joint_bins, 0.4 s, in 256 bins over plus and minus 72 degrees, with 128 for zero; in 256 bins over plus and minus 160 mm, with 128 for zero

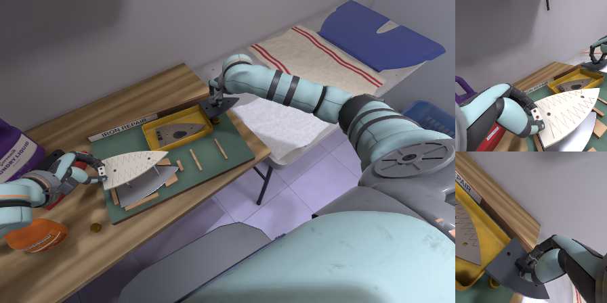R joints 36 50 -38 97 55 -77 68, 540 -266 89, 0 0 -100, 100 -2 0, 8, tips 14 27 105, 18 47 105, 4 49 105. L joints 38 58 -52 129 49 -67 105, 415 103 154, 0 -48 -88, -100 3 -2, 20, tips 12 -21 104, 17 -54 105, 3 -54 105. Torso joints 306. Base. Camera 88 -35 619, 43 -27 -86, -49 -87 3

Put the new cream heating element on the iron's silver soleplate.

128 128 128 128 128 128 128 0 128 128 128 128 128 128 128 128 128 126 127 127 126 125 130 127 16 128 128 128 128 128 128 128 128 128 128 128 128 128
